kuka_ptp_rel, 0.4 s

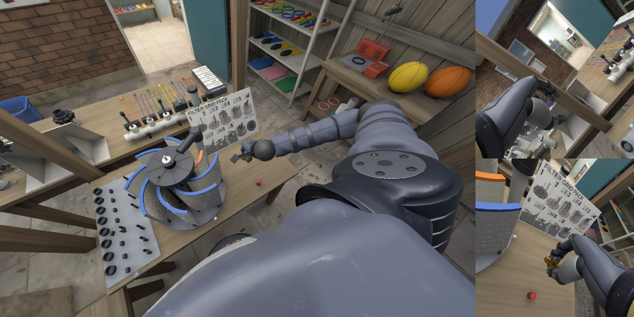R joints 51 64 -95 122 12 -64 94, 428 -271 949, 0 -1 -100, 98 -19 0, 13, tips 15 32 124, 24 59 125, 5 60 125, -10 42 56, -22 42 51. L joints 102 60 -129 73 135 0 -43, 710 463 1154, 50 9 -86, -84 29 -46, 34, tips 15 -22 124, 23 -71 125, 6 -71 126, -10 -40 66, -22 -39 60. Torso joints 879. Base. Head -30 58. Camera 110 -35 1575, 46 -27 -85, -51 -86 0

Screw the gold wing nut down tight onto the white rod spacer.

R: PTP_REL {A1 8.28, A2 -3.58, A3 -1.50, A4 2.37, A5 7.75, A6 3.61, A7 -14.02}
R: GRIP(0.0)
L: PTP_REL {A1 -0.04, A2 0.00, A3 0.06, A4 -0.04, A5 -0.01, A6 -0.03, A7 -0.01}
